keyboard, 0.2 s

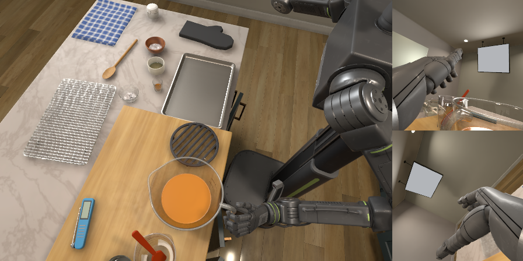R 46 295 771, -48 -17 -86, -88 13 47, 81, tips 13 -10 103, 18 89 104, 3 90 105, -11 90 102, -24 88 86. L 122 674 134, -95 19 27, 32 70 63, 0, tips 54 -80 67, 20 -68 88, 4 -71 93, -11 -65 89, -26 -58 77. Camera 881, 5 87 49, 100 -6 0

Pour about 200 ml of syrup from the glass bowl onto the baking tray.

R> a1 s1 L> d1 f7 s6 i7 q5 j1
